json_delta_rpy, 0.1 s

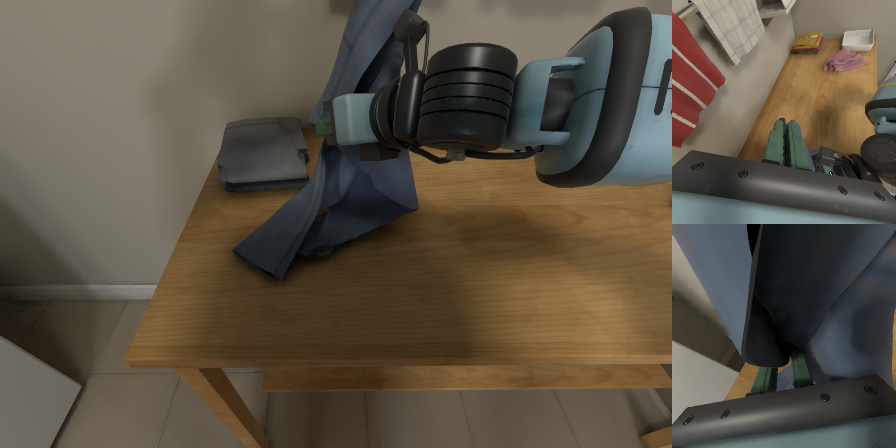R 629 5 190, 70 54 -47, 51 -84 -20, 18. L 641 -69 408, 42 -69 -59, -89 -19 -41, 5. Base. Head 0 45. Camera 228 0 404, 71 0 -71, 0 -100 0

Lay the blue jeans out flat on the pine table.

{"right": {"position": {"x": 0.4, "y": 0.8, "z": 0.7}, "grip": 0.08}}
